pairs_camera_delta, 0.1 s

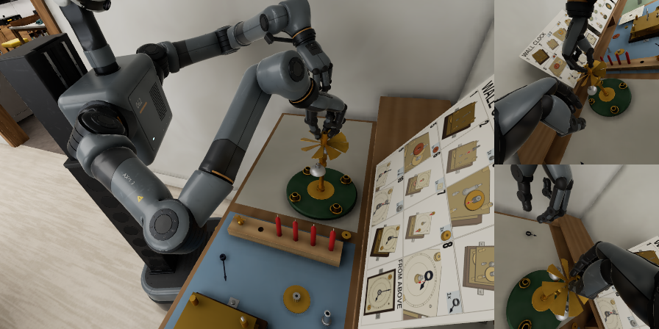R 191 -82 656, 17 73 66, 92 -36 16, 9, tips 17 33 124, 24 57 125, 6 61 126, -14 43 56. L 191 -210 762, 15 75 65, -45 -53 72, 19, tips 17 -30 124, 25 -65 124, 6 -65 124, -13 -40 67. Base. Camera 629, -14 -74 -66

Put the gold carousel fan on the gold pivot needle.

R: position x=-1 y=-6 z=-7 rotation rx=+0.0 ry=+0.1 rz=+0.0 grip=+6 thumb thumb_x=+0 thumb_y=-3 thumb_z=+0 index index_x=+1 index_y=+5 index_z=+0 middle middle_x=+0 middle_y=+4 middle_z=-1 ring ring_x=+0 ring_y=+0 ring_z=+1 | L: position x=-39 y=+33 z=-3 rotation rx=+0.8 ry=+4.7 rz=+4.5 grip=-7 thumb thumb_x=+0 thumb_y=-4 thumb_z=-1 index index_x=+0 index_y=+2 index_z=+0 middle middle_x=+0 middle_y=+1 middle_z=+0 ring ring_x=+0 ring_y=+0 ring_z=-1 | base forward=+0 left=+0 turn_left=+0.0
